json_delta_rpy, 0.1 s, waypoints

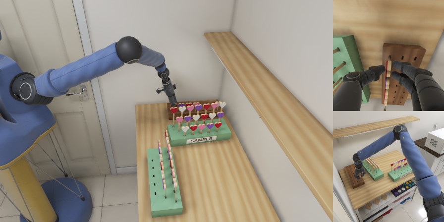R 703 -731 126, 15 -23 -96, 84 55 0, 16, tips 0 -20 176, 15 19 178, -15 19 178. Base. Camera -531 -1324 1119, 70 37 -61, 47 -88 0

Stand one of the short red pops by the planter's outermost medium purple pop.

{"arm": {"position": {"x": 0.0, "y": 0.0, "z": -2.0}, "rotation": {"roll": -0.3, "pitch": 0.2, "yaw": 0.0}, "grip": 0.05, "thumb": {"thumb_x": 0.0, "thumb_y": 5.0, "thumb_z": 0.0}, "index": {"index_x": 0.0, "index_y": -5.0, "index_z": 0.0}, "middle": {"middle_x": 0.0, "middle_y": -5.0, "middle_z": 0.0}}, "base": {"forward": 0.1, "left": 0.1, "turn_left": 0.0}}
